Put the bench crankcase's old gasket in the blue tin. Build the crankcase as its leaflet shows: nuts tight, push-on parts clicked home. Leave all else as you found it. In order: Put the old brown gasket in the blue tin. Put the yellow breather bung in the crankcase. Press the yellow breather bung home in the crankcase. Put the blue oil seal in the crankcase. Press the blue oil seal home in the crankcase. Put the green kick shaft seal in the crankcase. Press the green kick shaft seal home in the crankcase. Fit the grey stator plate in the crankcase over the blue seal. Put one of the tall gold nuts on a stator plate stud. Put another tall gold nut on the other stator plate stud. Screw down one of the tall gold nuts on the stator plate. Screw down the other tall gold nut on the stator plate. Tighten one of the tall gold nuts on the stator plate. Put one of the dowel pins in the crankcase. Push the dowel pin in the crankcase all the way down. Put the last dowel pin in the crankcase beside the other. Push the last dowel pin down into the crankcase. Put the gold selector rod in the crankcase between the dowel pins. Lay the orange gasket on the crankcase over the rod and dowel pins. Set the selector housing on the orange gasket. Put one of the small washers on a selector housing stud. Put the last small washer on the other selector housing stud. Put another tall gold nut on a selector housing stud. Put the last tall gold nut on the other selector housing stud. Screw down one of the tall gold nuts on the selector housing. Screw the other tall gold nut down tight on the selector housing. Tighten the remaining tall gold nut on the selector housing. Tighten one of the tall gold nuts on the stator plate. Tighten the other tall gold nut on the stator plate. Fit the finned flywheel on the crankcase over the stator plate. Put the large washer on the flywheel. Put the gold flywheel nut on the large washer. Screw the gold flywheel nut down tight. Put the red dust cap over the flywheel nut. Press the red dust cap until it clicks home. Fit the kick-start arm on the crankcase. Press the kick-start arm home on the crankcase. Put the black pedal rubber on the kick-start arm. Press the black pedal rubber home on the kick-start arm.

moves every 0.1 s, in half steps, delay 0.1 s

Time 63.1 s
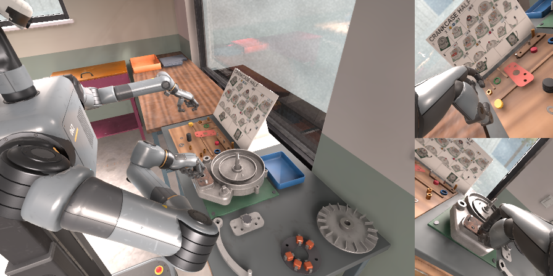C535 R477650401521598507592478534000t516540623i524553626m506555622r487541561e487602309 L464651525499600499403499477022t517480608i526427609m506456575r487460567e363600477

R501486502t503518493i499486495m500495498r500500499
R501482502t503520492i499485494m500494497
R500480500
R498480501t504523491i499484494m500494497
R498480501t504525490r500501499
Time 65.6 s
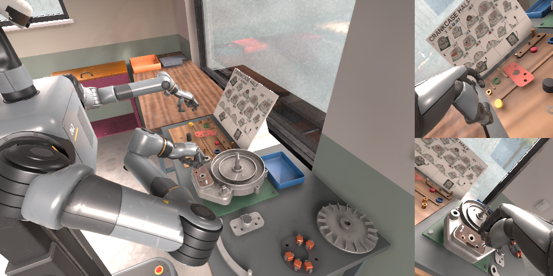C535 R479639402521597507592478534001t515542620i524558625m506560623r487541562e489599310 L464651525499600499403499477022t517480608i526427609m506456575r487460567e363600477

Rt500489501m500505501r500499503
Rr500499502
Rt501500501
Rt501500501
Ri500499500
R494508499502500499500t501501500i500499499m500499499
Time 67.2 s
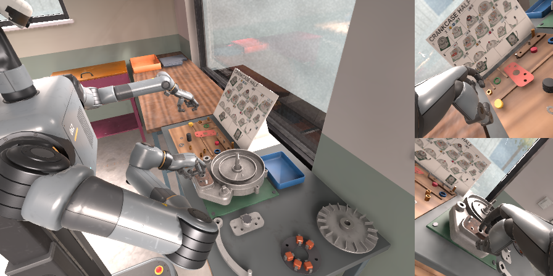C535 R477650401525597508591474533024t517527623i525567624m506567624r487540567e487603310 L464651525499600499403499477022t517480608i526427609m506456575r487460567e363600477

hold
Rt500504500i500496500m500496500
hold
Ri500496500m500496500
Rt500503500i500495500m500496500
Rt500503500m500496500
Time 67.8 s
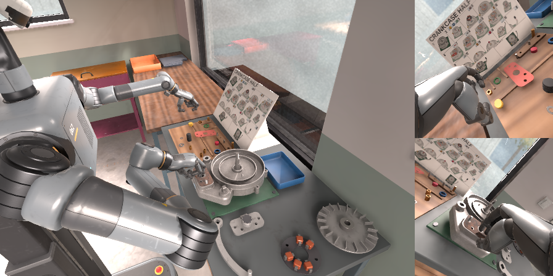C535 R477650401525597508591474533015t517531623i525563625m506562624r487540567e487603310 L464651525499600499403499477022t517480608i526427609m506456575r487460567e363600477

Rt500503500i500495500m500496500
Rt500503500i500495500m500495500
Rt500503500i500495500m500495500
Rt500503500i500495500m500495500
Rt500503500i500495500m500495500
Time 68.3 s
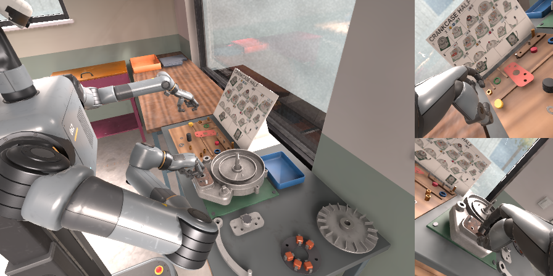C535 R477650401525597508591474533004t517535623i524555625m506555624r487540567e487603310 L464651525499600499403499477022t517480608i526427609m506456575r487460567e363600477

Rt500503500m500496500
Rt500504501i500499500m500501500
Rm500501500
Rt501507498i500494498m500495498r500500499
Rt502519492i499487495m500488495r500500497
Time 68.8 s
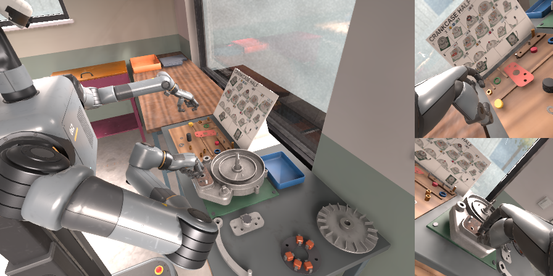C535 R477650401525597508591474533000t517538624i524554625m506554625r487540567e487603310 L464651525499600499403499477022t517480608i526427609m506456575r487460567e363600477

Rt504529484i498481491m500483491
Rt504529484r500500497
Rt505531484i498481492m500484491r500500497
Rr500500497
Rt505530485r500500497
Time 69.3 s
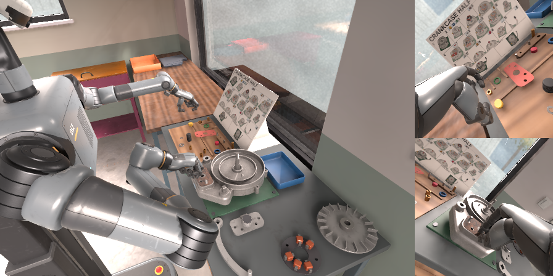C535 R478650401525596508591474533000t517539623i524551625m506551624r487540562e487603310 L464651525499600499403499477022t517480608i526427609m506456575r487460567e363600477

Rr500500497
hold
Rr500501497
R499498498
R499492498
R499488498
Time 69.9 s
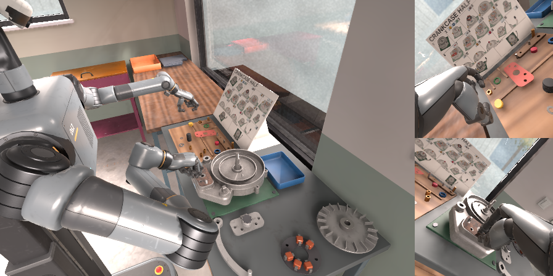C535 R477649401525597508591474533000t517539623i524550625m506551624r487541557e487602310 L464651525499600499403499477022t517480608i526427609m506456575r487460567e363600477

R499484498m500486492r500501499
R501482497
R501482497
R501480497
R498478497
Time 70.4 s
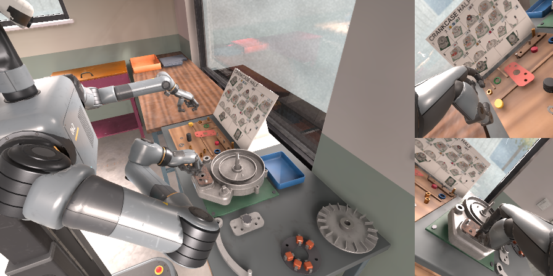C535 R478646402524597508591475533000t517539623i524552625m506551625r486542556e487602310 L464651526499600499403499477022t517480608i526427609m506456575r487460567e363600477

R498474497
R497472495
R497474495i498478490m500484490r500501500
Ri498479490m500483489
hold
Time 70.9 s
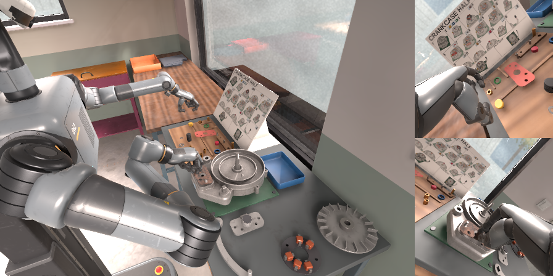C535 R478645402523597507591476533000t517540623i524554626m506553626r486543556e487602310 L464652526499600499403499477022t517480608i526427609m506456575r487460567e363600477

R494480494
hold
R495480489512500500500e504490483
R499480479521500504500
R501478478518500503500
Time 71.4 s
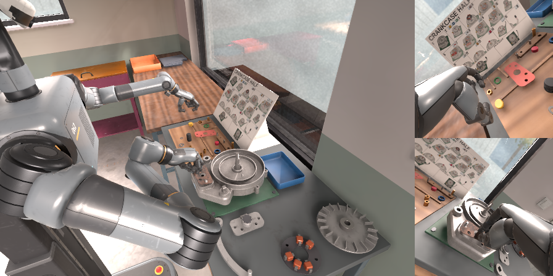C535 R478644402521597514591476532000t518541622i524555626m506553626r486543556e488601306 L464652526499600499403499477022t517480608i526427609m506456575r487460567e363600477

hold
R496480490497502495500
R493478497485502491500 L499494491
R491478505478502488500
R488478512478502488500
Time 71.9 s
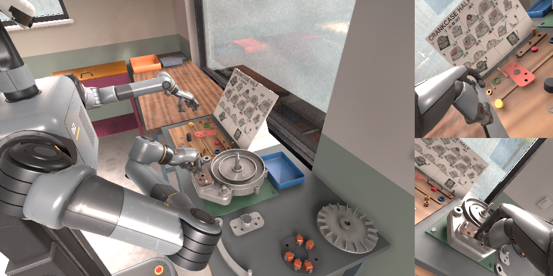C535 R478644402524597506591476534000t517542622i524555626m506554626r486543556e488601311 L465652526499600499403499477022t517480608i526427609m506456575r487460567e363600477

R487478513485500491500 L493496497
hold
R491476501509498499500 L493496500
R493476493521498504500e505490466 L491496501
R495476484526498505500e504488449
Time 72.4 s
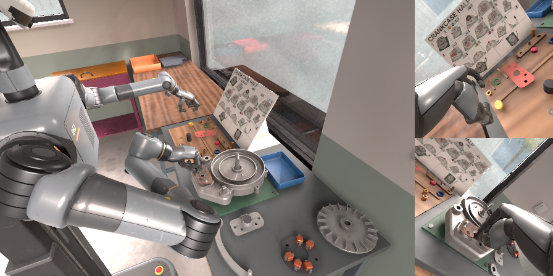C535 R478644402524597504591476534000t517542622i524555626m506554627r486543556e488601312 L464652526499600499403499477022t517480608i526427609m506456575r487460567e363600477

R496476479528500507500e499490442
R499476479521500504500
R498476482 L499494491
R494476490497502495500
R492476498485502491500 L499494491
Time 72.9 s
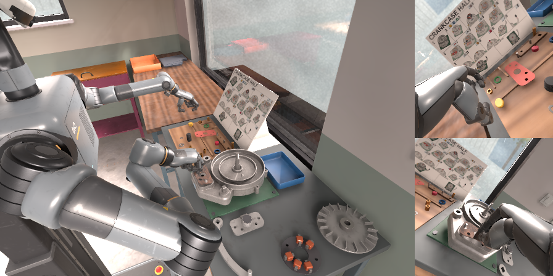C535 R478644402520597515592476532000t517543622i524556626m506554627r486543556e488600305 L464652526499600499403499477022t517480608i526427609m506456575r487460567e363600477

R490474506478502488500 L499494491
R486474511477500486500
R486474511485500491500 L493494497
R486474508 L490496499
R489474502509498499500
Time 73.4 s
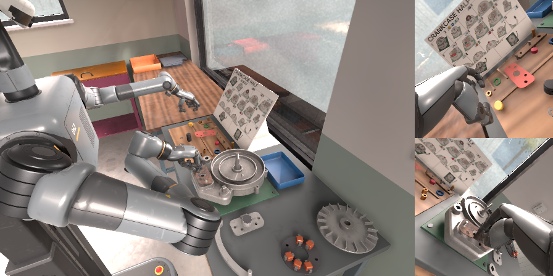C535 R478644402526596497591476535000t517543622i524556626m506555627r486543556e487601316 L465652525499600499403499477022t517480608i526427609m506456575r487460567e363600477

R491472494520498502500e506490468 L491496501
R492472491520498502500
hold
hold
R491474496 L496494493
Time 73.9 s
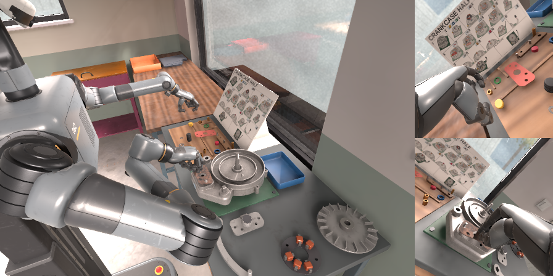C535 R478643402523597507591476534000t517544621i524556626m506555627r486543556e488600310 L464652526499600499403499477022t517480608i526427609m506456575r487460567e363600477

R491474496
hold
R494474490512500500500
R497472480523500503500
R497472480520500502500
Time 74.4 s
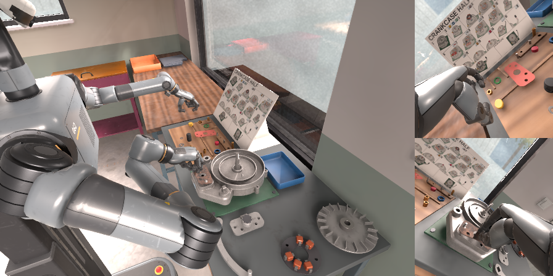C535 R479643401521597514592476532000t517544621i524556626m506554627r486543556e488600305 L464652526499600499403499477022t517480608i526427609m506456575r487460567e363600477

hold
R497492499495500496500t504522488i499483491m500488492
R499500517481500493500
R498500527474500492500e508500566
R494498525473500491500e506498567
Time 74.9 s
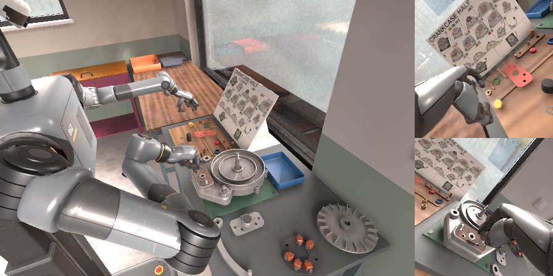C535 R478640402525597506591475533000t517548620i524553625m506548623r486543556e488600311 L464651525499600499403499477022t517480608i526427609m506456575r487460567e363600477

R493496516481500493500e502498548 L497498499
R497496502 L498494497
R504496491508500502500t503517491i499484493m500490494r500500499
R508498483520500506500t502510495i499488495m500494496r500501498
R509498480524500509500t501502499i499493498m500498499
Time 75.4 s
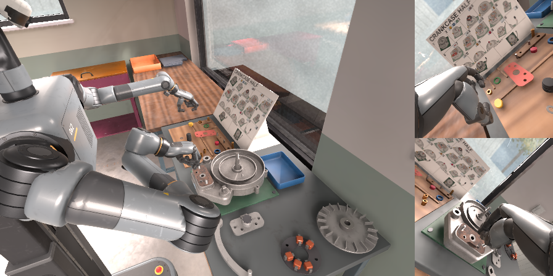C535 R478639402526596505590474534000t517548620i524553625m506548623r486543556e489600312 L464651525499600499403499477022t517480608i526427609m506456575r487460567e363600477

R508498479525500510500t500494501i500497500m500501501r500501498 L502500499
R505498485519500507500t499492501i500498500m500502501r500500501
Rm500502501r500499503
R500498507493500497500r500498504
R496498517481500493500r500498504
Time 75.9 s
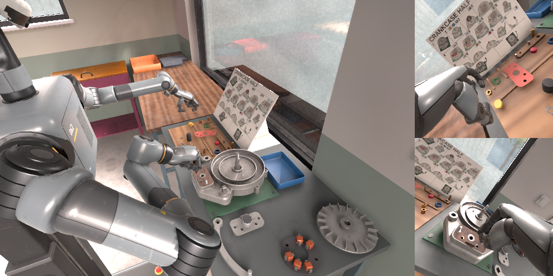C535 R479639400522596516592474531000t516541621i524551625m506550625r486543557e488599304 L464651525499600500403499477022t517480608i526427609m506456575r487460567e363600477

R495498522476500491500i500501500r500499503e508496566
R492498521473500491500
R495498515481500493500r500500502
hold
R505496492507500503500
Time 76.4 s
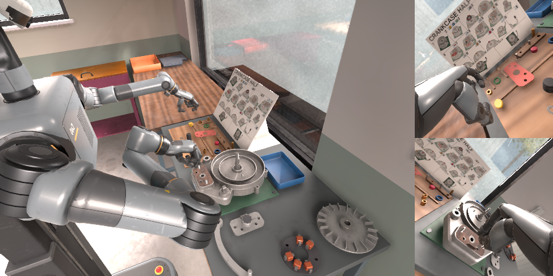C535 R478639404528596499590474536000t515539621i524549625m506551625r487541561e489599317 L464651525499600499403499477022t517480608i526427609m506456575r487460567e363600477

R506496482519500507500m500499499
R505498485518500506500
hold
R500500500i500502501
Rm500499500
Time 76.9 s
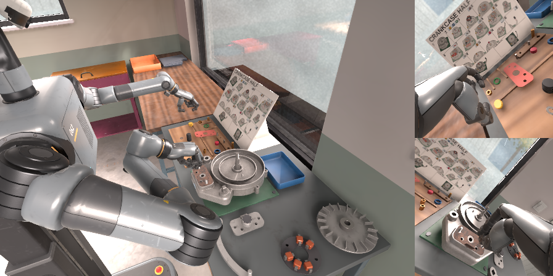C535 R479638402525596508591474533000t515539621i524550625m506550624r487541561e489599310 L464651525499600500403499477022t517480608i526427609m506456575r487460567e363600477

hold
Rt501499501i500503501m500501500
Rt500493502i501509501m500509501r500499503
Rt500487502i501513501m500514501r500499505
Rt500488501i501514500m500515500r500499505
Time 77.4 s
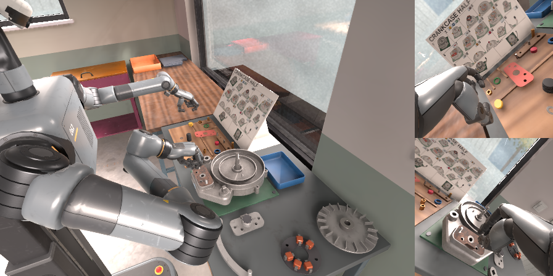C535 R479638402525596508591474533007t516534622i524558627m506557625r487541564e489599310 L464651525499600500403499477022t517480608i526427609m506456575r487460567e363600477

Ri501510499
Ri501506498
hold
hold
Rt501501501
